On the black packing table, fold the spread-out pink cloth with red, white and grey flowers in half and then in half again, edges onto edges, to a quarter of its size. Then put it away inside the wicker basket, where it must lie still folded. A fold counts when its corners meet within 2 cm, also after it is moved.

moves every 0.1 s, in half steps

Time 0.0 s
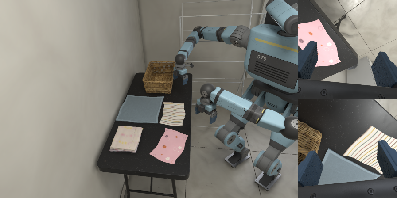C537 R541720595500600500557500418094e590661681 L561706474500600500557500418094e641677416

hold
Re504512499
Re512534498
Re517552495
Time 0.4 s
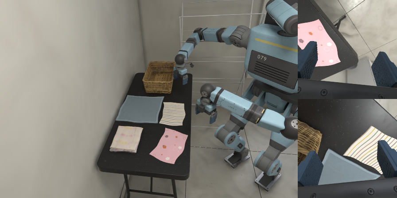C537 R541720595500600500557500418094e591664681 L561706474500600500557500418094e641677416

Re521560492
R496500503
R496500503500500500500
hold
hold
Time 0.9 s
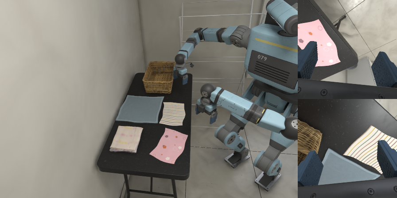C537 R541720595500600500557500418094e591665681 L561706474500600500557500418094e641677416

hold
R496498487500508500500 L497498496500508500497
R491496473500516500500 L497496492500514500500
R490494467500518500500 L498496488500516500500
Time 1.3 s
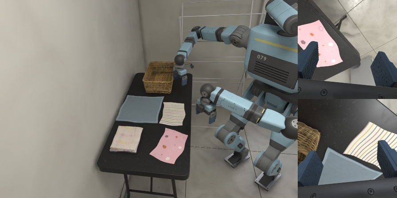C537 R539719591500600500550500413094e586660680 L561706473500600500551500414091e641676416

R492492467500518500496e458462481 L500496486500516500495
R491492471500520500500e474508480 L500494488500516500500
R488494470500520500500e486550480 L498494488500518500500
R488494466498520500500 L498494488500518500500
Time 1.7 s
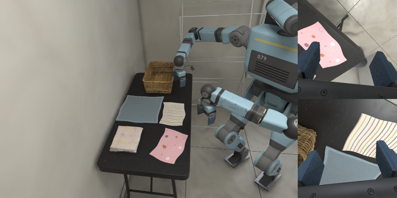C537 R537718584500600501536501407090e579660675 L560704470500600500539500408086e642674414

R489492461498520500500 L498494486500518500500
R491494463500522500500 L500494488500520500500
R500500502500500500497 L500500502500498500496
hold
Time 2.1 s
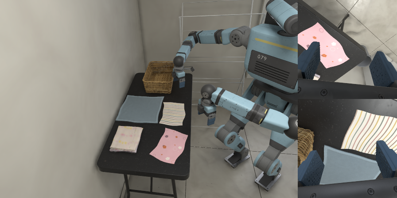C537 R537717582500600500532500405087e578667672 L560704469500600500534500406084e642673413

hold
hold
hold
E499500
E486497
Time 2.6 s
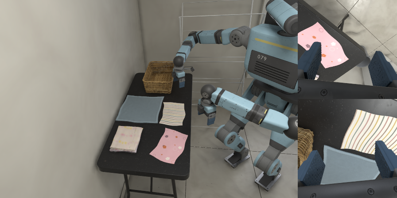C537 R537717581500600500532500405087e578667672 L560704469500600500535500406082e642674413

E458490
E425482
E400476
E392474
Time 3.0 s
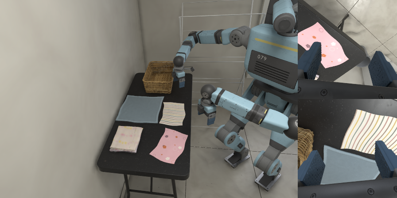C537 R537717581500600500532500405087e578667672 L560704469500600500535500406082e642674413

E405477
E435485
hold
hold
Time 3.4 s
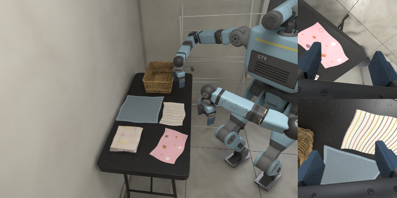C537 R536717581500600500532500405087e578667672 L560704469500600500535500406082e642674413

hold
hold
hold
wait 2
R499494501e500492500 L501494501e500492500
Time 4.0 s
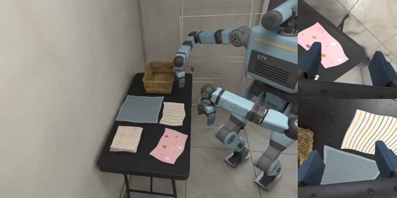C537 R536717581500600500532500405087e578667672 L560704469500600500535500406082e642674413

R499480501e500478500 L501478501e500478500
R500464500e500464500 L500462500e500462500
R501454499e500456500 L500456500e499456501
R500456500e500454500 L500456500e500456500
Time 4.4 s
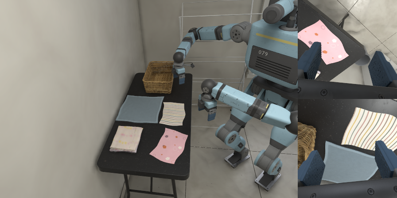C537 R536708581500600500532500405087e578660672 L560695469500600500535500406082e642666413

R501466501e500462500 L500466500e500462500
R500480500e500478500 L500480500e500476500
hold
hold
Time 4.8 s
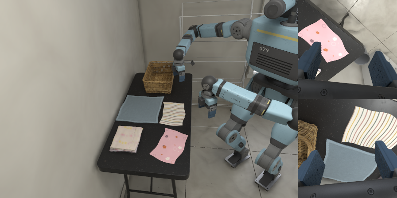C537 R536704582500600500532500405087e578655672 L560691469500600500535500406082e642661413

hold
hold
hold
R497472480500514500478 L499496490500514500460
R493446459500528500500 L497492480500528500460
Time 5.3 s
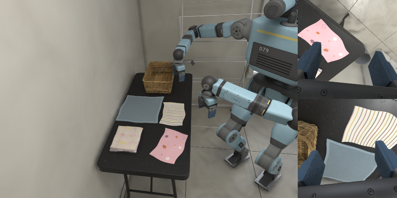C537 R536702580500600500527500404087e577657671 L560691469500600500530500405082e642660412

R490432445500534500500 L496490473500536500460
R488428438500538500500e451550430 L496488470500542500474
R484436428500544500500e441538420 L496486470500544500500
R481450420500548500500e436518414 L497486469500546500500
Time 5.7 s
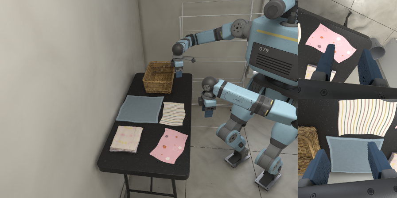C537 R533687566500600500498500400065e567668656 L559689463500600500500500400040e643657409

R478464411500552500500e434502413 L495486465500548500500
R474476407500556500500e437490413 L495484465500550500500
R471484404500558500500e441482414 L496486468500550500500
R471490404499558501500e446474416 L496486468500550500500
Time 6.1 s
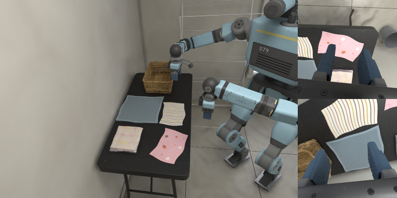C537 R529681548500600501462501408065e553666637 L559686456500600500467500406040e645652406

R472494403499558501500e451470421 L495486465500550500500
R472498403497558500500e456464420 L497486466500548500500
R470500403497558500500e460460418 L496486468500548500500
R470502403499558501500e465460418 L496484468499548501500
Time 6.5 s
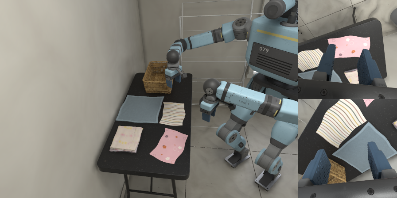C537 R522680526500600501426501433065e543659618 L558683448500600500434500425040e646648403

R470502403499556501500e474474413 L496484468499548501500
R470502403499556501500 L496486468500548500500
R470506403499558501500 L496486468500548500500
R470506403497558500500 L496486468500548500500
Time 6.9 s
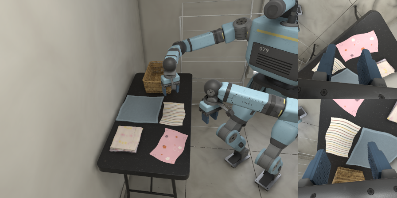C537 R515680502500600501403500477065e539655596 L557679440500600500409500458040e648645400

R470504403497558500500 L496486468500548500500
R470504403499558501500 L497486466500548500500
R471506404499556501500 L497486466500546500500
R472506405499554501500 L497488469500546500500
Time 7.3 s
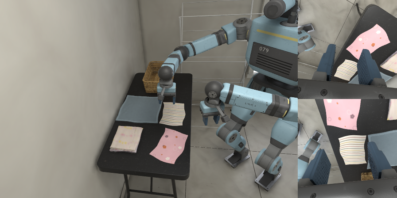C537 R508681480500600501402500521065e540654573 L556676433500600500400500494040e649642398

R475506420499548501500 L497488475500540500500
R480504438499538501500 L497490480500530500500
R488504466497522500500 L499494490499518501500e501488496
R496504490 L500498497
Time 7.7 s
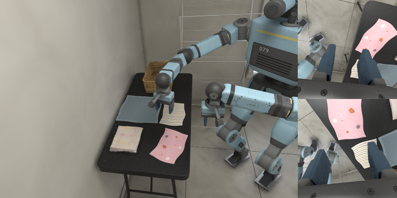C537 R504681466500600501412500548065e543651557 L555674428500600500402500518040e650640397

R499504501
hold
hold
R500502500
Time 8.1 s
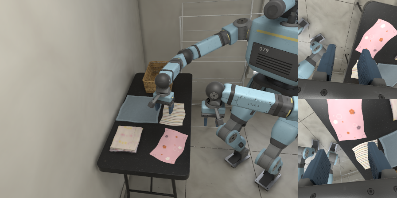C537 R504681466500600500412500548065e543651557 L555674428500600500402500518040e650639397

hold
R499502501
hold
hold
hold
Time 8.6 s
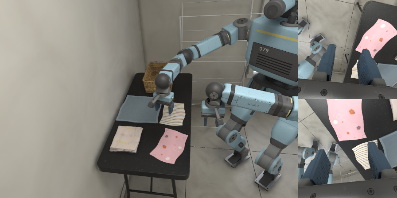C537 R504682467500600500412500548065e543652557 L555674428500600500402500518040e650639397

hold
Re492474506
Re485452510
Re486450511
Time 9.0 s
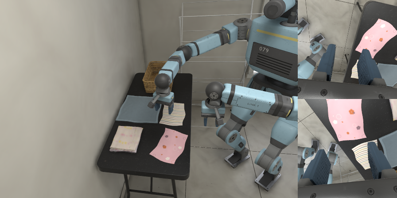C537 R504682467500600500412500548065e542646559 L555674428500600500402500518040e650639397

Re489450509
Re490446504
Re493452501
Re496454501
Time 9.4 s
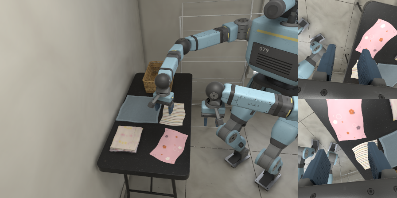C537 R504682467500600500412500548065e540635560 L555674428500600500402500518040e650639397

R501500499500500500500e499454499 Le500500500
Re500470500
hold
hold
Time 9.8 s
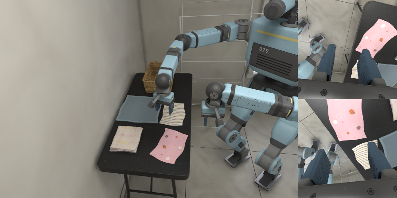C537 R504682467500600500412500548065e539629560 L555674428500600500402500518040e650640397

hold
hold
R500500500 E504500
E522502
E552506
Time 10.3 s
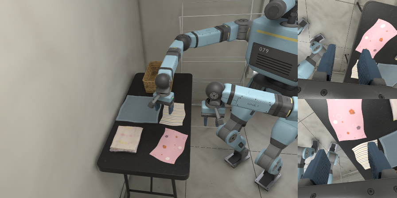C537 R504682467500600500412500548065e540629560 L555674428500600500402500518040e650640397

E586510
E613514
E628515
E626515
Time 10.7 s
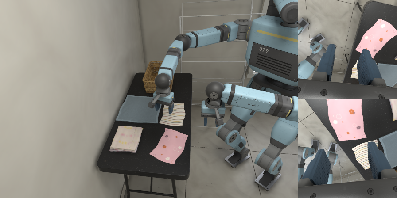C537 R504682467500600500412500548065e540629560 L555674428500600500402500518040e650640397

E608513
E576509
hold
hold
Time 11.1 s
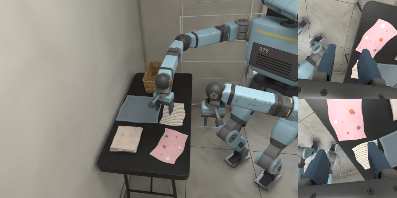C537 R504682467500600500412500548065e540629560 L555674428500600500402500518040e650640397

hold
hold
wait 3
R500502500 L500502500
R500508500 L500508500
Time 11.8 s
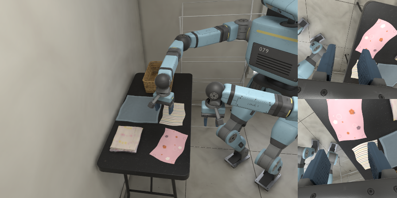C537 R504682467500600500412500548065e540629560 L555674428499600500402500518040e650640397

R500516500e500518500 L500518500e500514500
R498526500e500530500 L500526500e498526500
R498536500e500536500 L498534498e500536500
R500542500e500540500 L498542498e498542502
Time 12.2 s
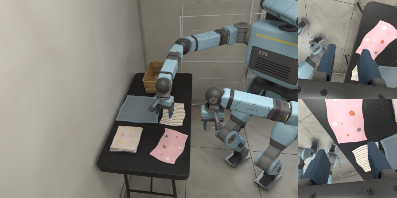C537 R504689467500600500412500548065e540635560 L555681428500600500402500518040e650645397

R500548500e500544500 L500550500e498544502
R500548500e500544500 L502548502e500542500
R500542500e500540500 L500540500e500538500
R500536500e500534500 L500534500e498534500
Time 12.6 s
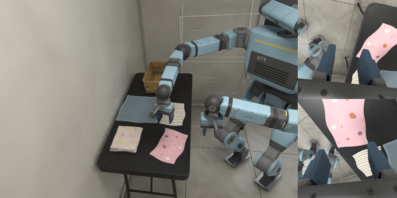C537 R504699467500600500412500548065e540644560 L555691428500600500402500518040e650655397

R500538500e500538500 L500538500e498540500
R500542500e500544500 L500542500e500544500
R500544500e500544500 L500544500e500544500
R500542500e500542500 L500542500e500542500
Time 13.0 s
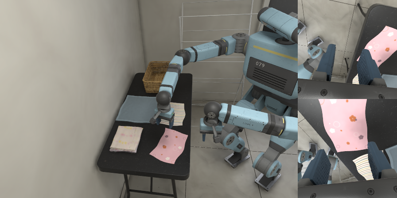C537 R504708467500600500412500548065e540653560 L555701428500600500402500518040e650664397

R500538500e500540500 L500538500e500540500
R500540500e500540500 L500540500e500540500
R500544500e500542500 L500542500e500540500
R500542500e500540500 L500542500e500540500
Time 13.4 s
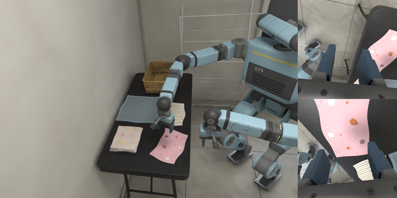C537 R504716467500600500412500548065e540663560 L555709428500600500402500518040e650673397

R500536500e500538500 L500538500e500538500
R500534500e500536500 L500534500e500536500
R500538500e500538500 L500536500e500538500
R500540500e500540500 L500540500e500540500
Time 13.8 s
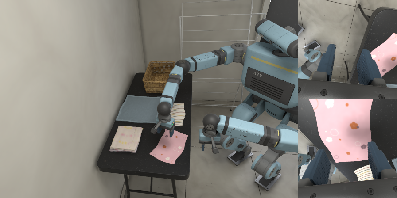C537 R504726467500600500412500548065e540671560 L555718428499600500402500518040e650682397

R500540500e500540500 L500540500e500540500
R500540500e500538500 L500540500e500540500
R500540500e500540500 L500540500e500540500
R500540500e500540500 L500540500e500540500
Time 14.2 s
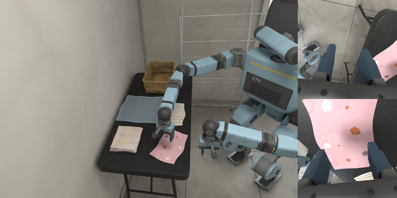C537 R504735467500600500412500548065e540680560 L555727428500600500402500518040e650691397

R500538500e500540500 L500538500e500538500
R500536500e500538500 L500536500e500536500
R500532500e500534500 L500532500e500534500
R500528500e500530500 L500528500e498532500
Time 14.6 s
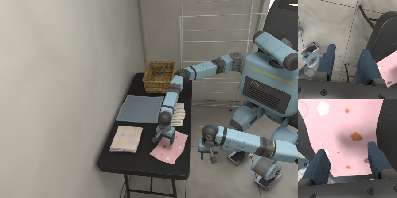C537 R504742467500600500412500548065e540689560 L555734428500600500402500518040e650699397

R500518500e500524500 L500518500e498524500
R500508500 L500508500
hold
hold
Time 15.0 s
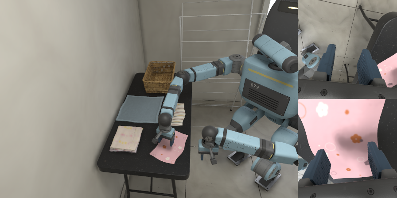C537 R504744467500600500412500548065e540692560 L555736428499600500402499518040e650702397

hold
hold
R507530513
R512558523
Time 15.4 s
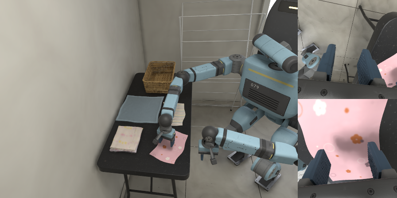C537 R505747468500600500412500548065e539693561 L555736428499600500402499518040e650702397

R510562521
R509550515
R505538508
R502528504
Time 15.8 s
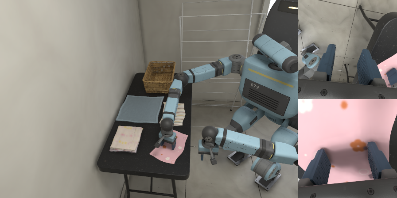C537 R506758471500600500412500548065e538698565 L555736428499600500402500518040e650702397

R500516500
hold
hold
R512506501500494500500
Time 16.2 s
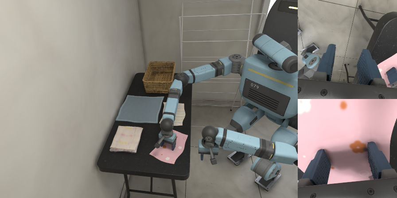C537 R506759471500600500412500548065e538699565 L555736428499600500402499518040e650702397

R526506500500486500500
R532506500500484500500
R534506501500484500500
R536506503502482500500
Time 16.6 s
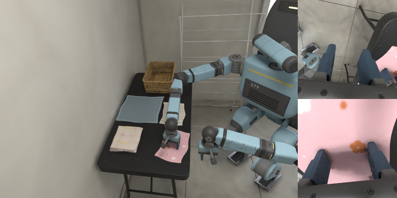C537 R514759471500600500407500536065e538698567 L555736428499600500402500518040e650702397

R538506503502482500500
R536506501500482500500
R534506501500482500500
R534506503500484500500
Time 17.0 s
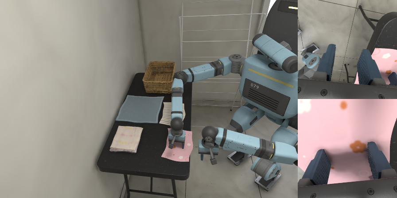C537 R521759472500600500403500524065e537698569 L555736428499600500402500518040e650702397

R530506502502484500500
R518506501
hold
hold
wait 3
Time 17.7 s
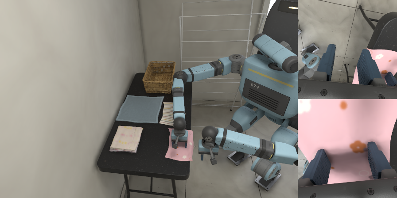C537 R524759472500600500402500518065e537698570 L555736428499600500402499518040e650702397

R502480504 L494504504
R505456514500500500490 L481508511
R509448539500500500491 L458514525
R515460565500500500481 L435522539
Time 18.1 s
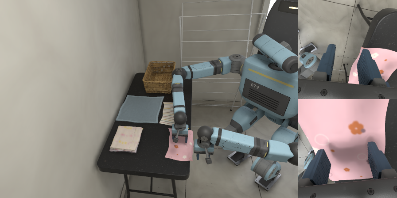C537 R526751478500600500402500518057e536694575 L548739432500600500402500518040e645702401

R516476577 L420528546500500498500
R516490577500500498486 L416530548
R513496565 L416528548
R510498551 L420528548
